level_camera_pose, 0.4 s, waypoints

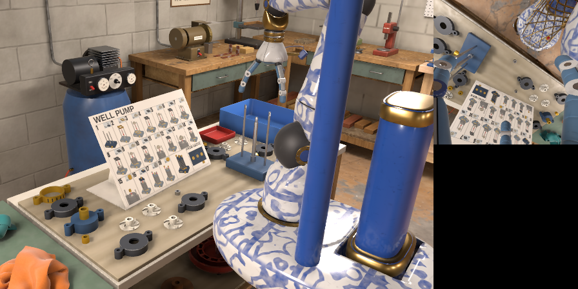R 174 371 1281, 0 100 0, -60 0 -80, 142, tips 0 -82 147, 71 41 147, -71 41 147. Base. Camera 737, 2 40 92, 100 -4 0
R543593570500600500440500420142t500500500i500500500m500500500 B500500500

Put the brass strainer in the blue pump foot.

B559583469
